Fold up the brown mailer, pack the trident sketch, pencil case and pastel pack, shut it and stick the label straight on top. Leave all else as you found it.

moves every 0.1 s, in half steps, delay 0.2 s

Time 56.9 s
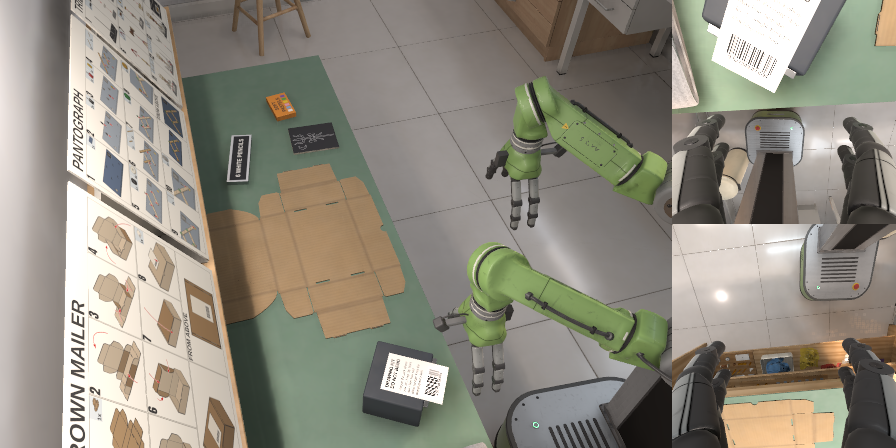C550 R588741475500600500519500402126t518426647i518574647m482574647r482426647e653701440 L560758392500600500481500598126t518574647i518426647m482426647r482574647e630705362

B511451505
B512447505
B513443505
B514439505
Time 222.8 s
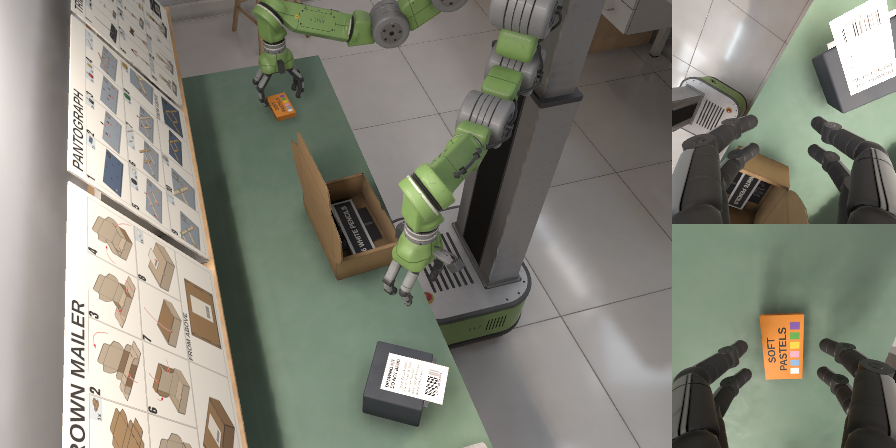C550 R456774599501600500592499539080t519452647i518548647m482548647r482452647e532721607 L535744418500600500432500426059t518537646i518463646m482463647r482537647e572698484

R503516500
hold
R502500501
hold
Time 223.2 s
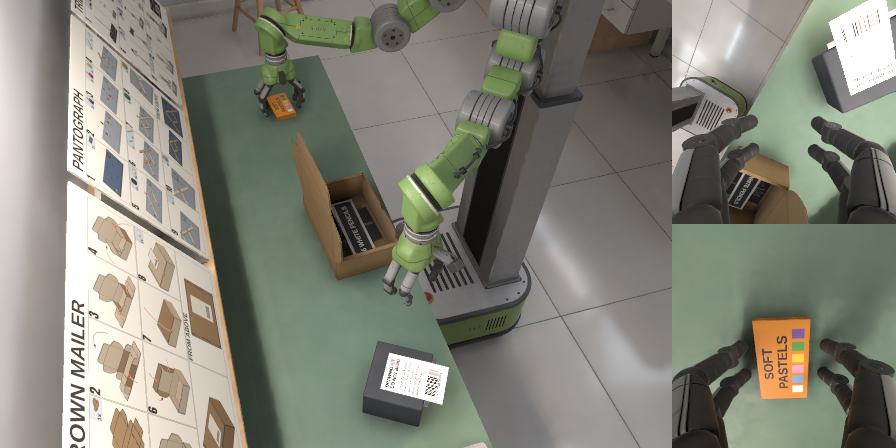C550 R456779599500600500592500538080t519452647i518548647m482548647r482452647e533722607 L535744418500600500432500426059t518537646i518463646m482463647r482537647e572698484

Rt500503500i500497500m500498500r500502500
Rt500505500i500495500m500496500r500505500
Rt500505500
Ri500495500m500496500r500505500
Rt500504500i500495500m500495500r500505500
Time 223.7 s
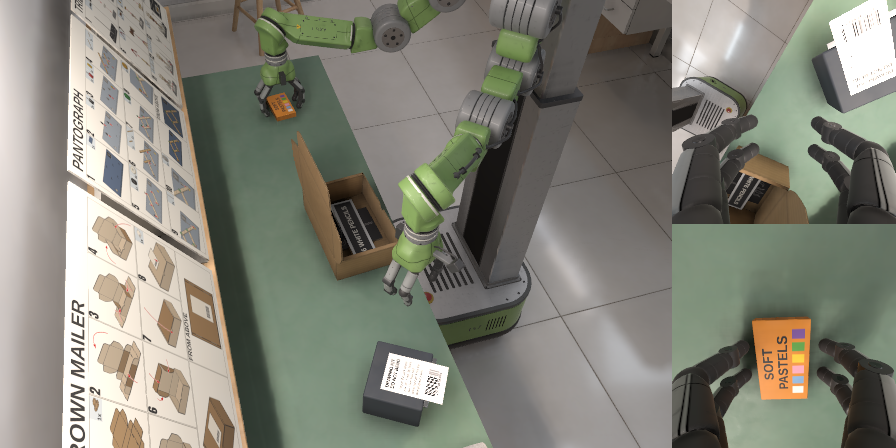C550 R456779599500600500592500538072t519457647i518544647m482545647r482455647e533723607 L535744418500600500432500426059t518537646i518463646m482463647r482537647e572698484

Rt500504500i500495500r500505500
Rt500505500i500495500m500495500r500505500
Rt500505500i500495500m500495500r500505500
Rt500505500i500495500m500495500r500505500
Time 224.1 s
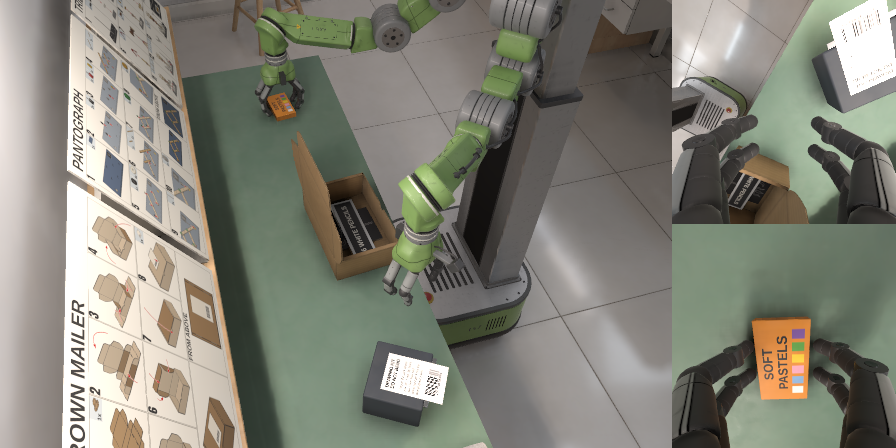C550 R456779599500600500592500538062t519461647i518539647m482541647r482460647e533723607 L535744418500600500432500426059t518537646i518463646m482463647r482537647e572698484

Rt500505500i500495500m500495500r500505500
Rt500499500i500499500m500495500r500505500
Rt500499500m500495500r500505500
Rt500503499i500496499m500497499r500503499
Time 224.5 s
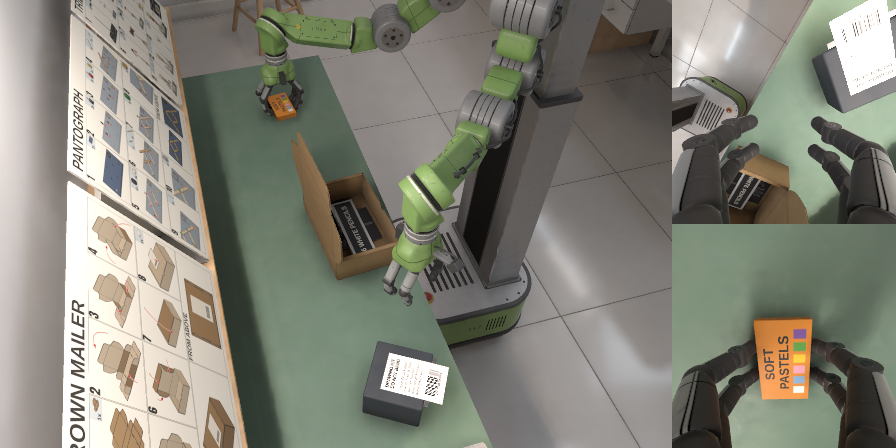C550 R456779599500600500592500538055t519464646i518536647m482536647r482464647e533723607 L535744418500600500432500426059t518537646i518463646m482463647r482537647e572698484

Rt500509499i500488498m500489498r500511498
Rt500514497i500480496m500481496r500519496
Rt500515497i500478495m500479495r500522495
Rt500515497m500479495
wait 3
R503490503
R504476501
R504442501
R504412498
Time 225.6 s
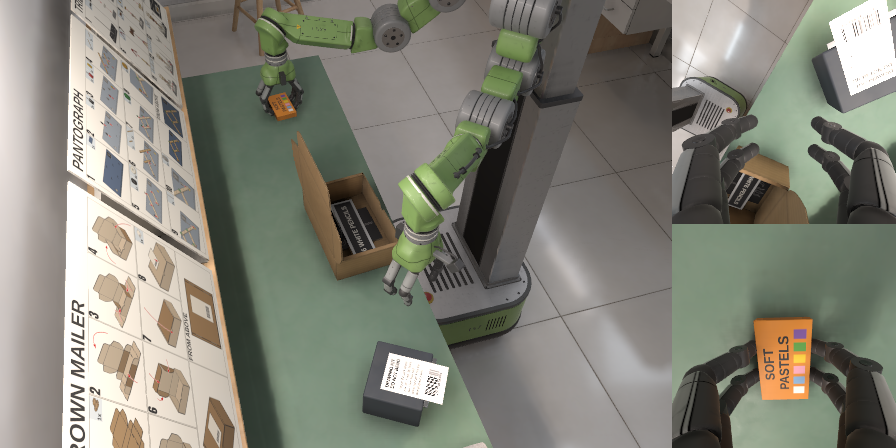C550 R457777599500600500592500538052t519466646i518534646m482534646r482466646e533722607 L535744418500600500432500426059t518537646i518463646m482463647r482537647e572698484

R513404479
R529418454
R543446429500502497500
R551470412500504497500
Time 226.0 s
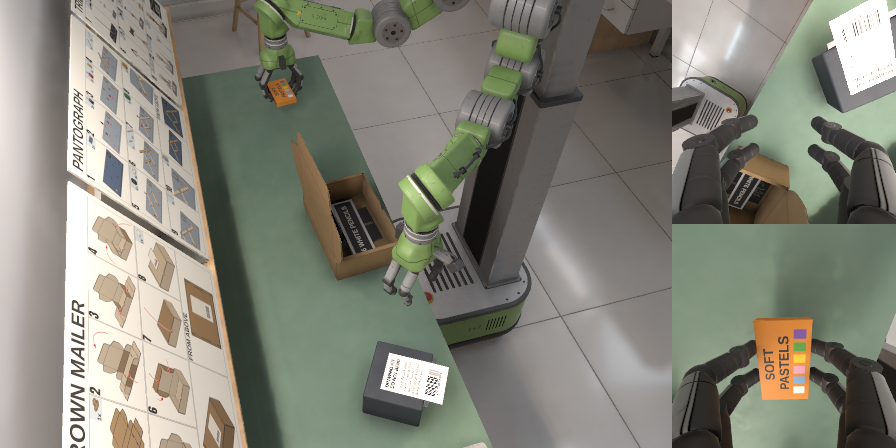C550 R458762596499600500592501538052t519466646i518534646m482534646r482466646e534717605 L535744418500600500432500426059t518537646i518463646m482463647r482537647e572698484

R558488405
R558492405500504500500e530494481 Le498502499
R556492406
R556492406498504499500
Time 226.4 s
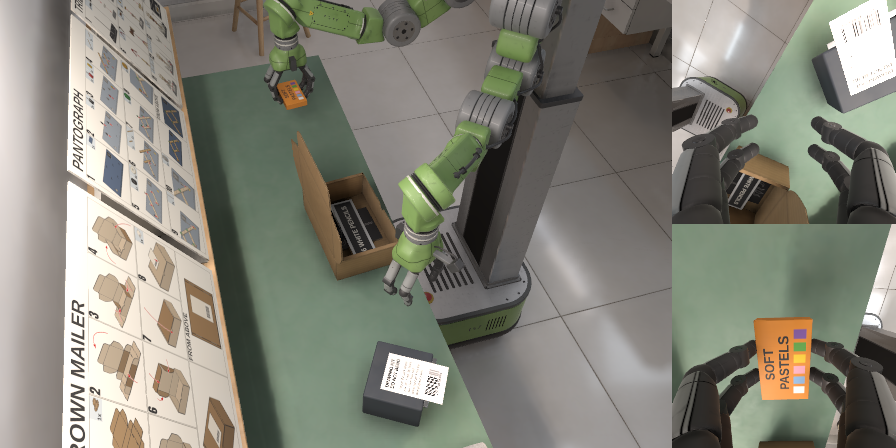C550 R470756576500600501593500536052t519466646i518534646m482534646r482466646e540716601 L535744418500600500432500426059t518537646i518463646m482463647r482537647e572698484

R558492407498504499500
R556492406498504499500
R555492408498504499500
R555492408
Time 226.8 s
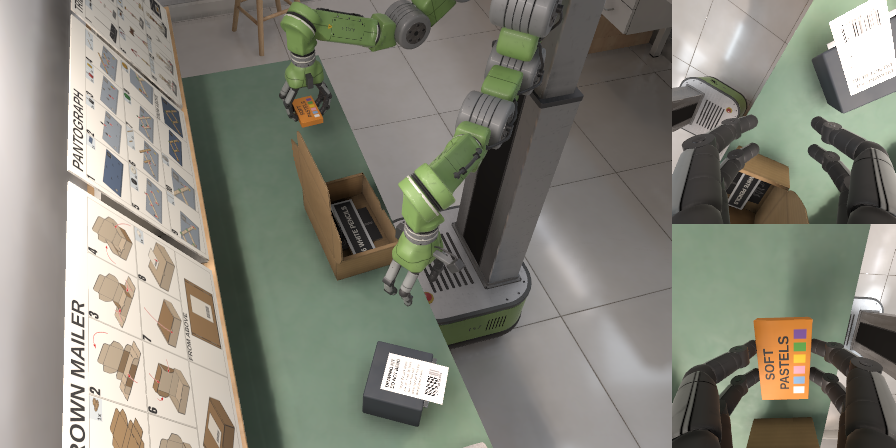C550 R480755559500600501594500534052t519466646i518534646m482534646r482466646e543715597 L535744418500600500432500426059t518537646i518463646m482463647r482537647e572698484

R557492409498504499500
R555492408
R551494407497502500500
R548496404497502500500
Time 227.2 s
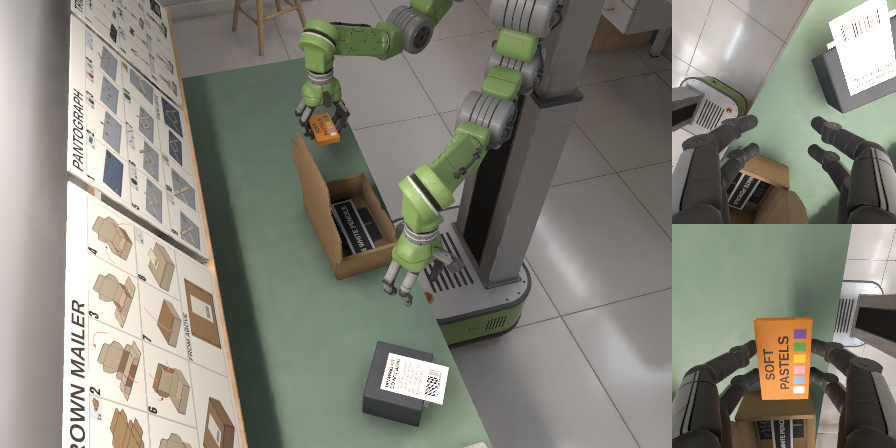C550 R492753537500600501595500531052t519466646i518534646m482534646r482466646e543715590 L535744418500600500432500426059t518537646i518463646m482463647r482537647e572698484

R540498400
R535500398
R529502398
R527502397
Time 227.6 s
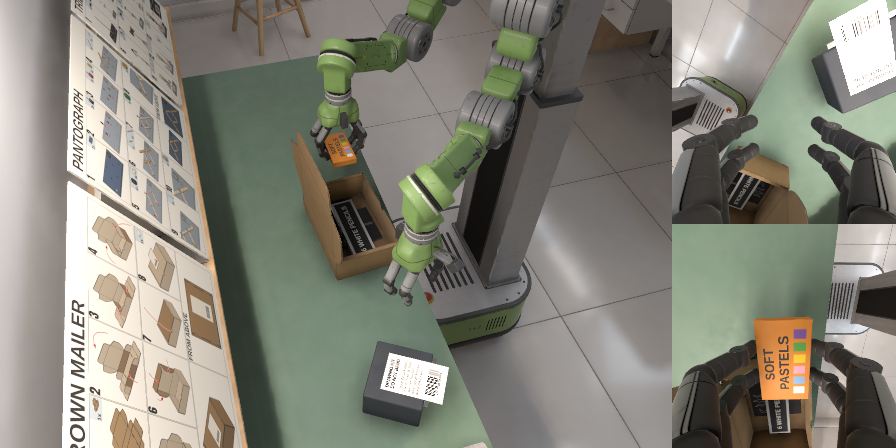C550 R501753517500600501595500530052t519466646i518534646m482534646r482466646e541714578 L535744418500600500432500426059t518537646i518463646m482463647r482537647e572698484

R526502396
R526502396
R527502397
R525500403
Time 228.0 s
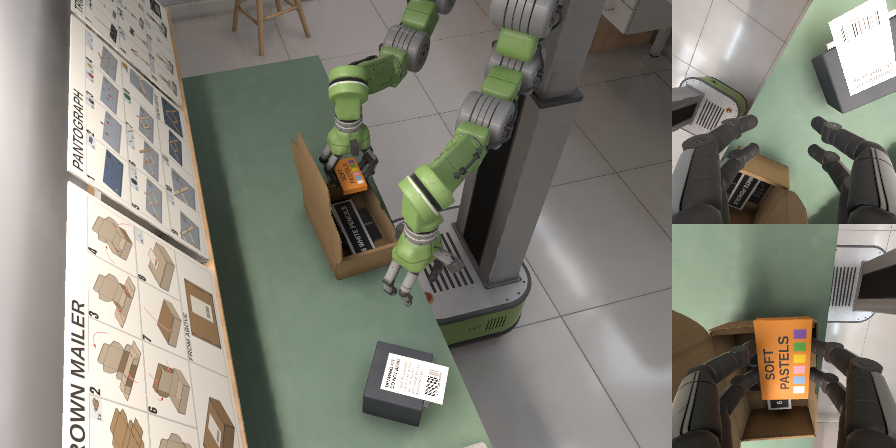C550 R506755495500600501595499530052t519466646i518534646m482534646r482466646e539710562 L535744418500600500432500426059t518537646i518463646m482463647r482537647e572698484

R516498438
hold
hold
hold
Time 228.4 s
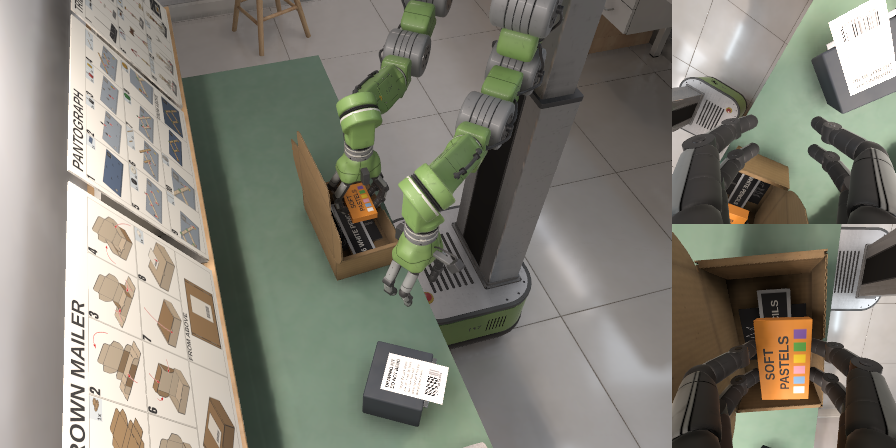C550 R510755481500600501595499530052t519466646i518534646m482534646r482466646e539705552 L535744418500600500432500426059t518537646i518463646m482463647r482537647e572698484

hold
hold
R499500502
hold
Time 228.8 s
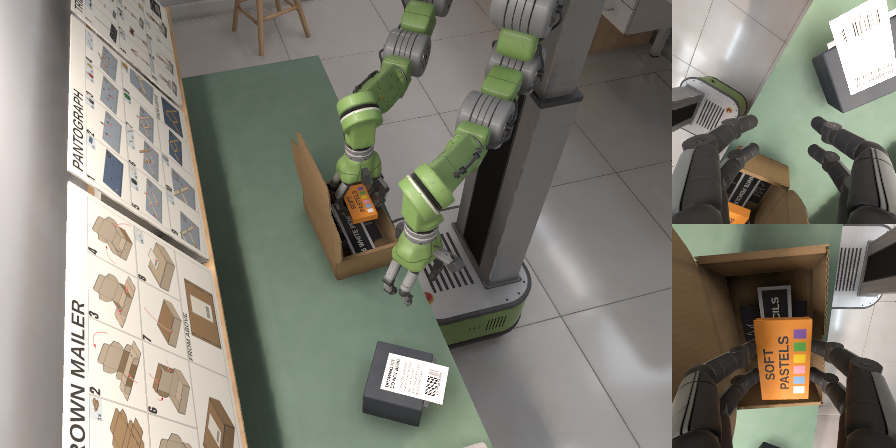C550 R510755482500600500595500530052t519466646i518534646m482534646r482466646e538705552 L535744418500600500432500426059t518537646i518463646m482463647r482537647e572698484

R500498503
hold
hold
R494528500
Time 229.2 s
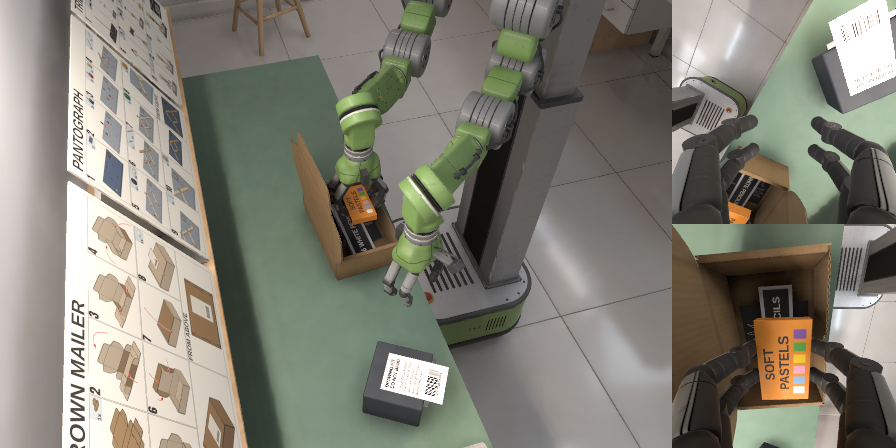C550 R509755481500600500595500530052t519466646i518534646m482534646r482466646e538705552 L535744418500600500432500426059t518537646i518463646m482463647r482537647e572698484

R488560498
R490576499
R496570502
R500554503
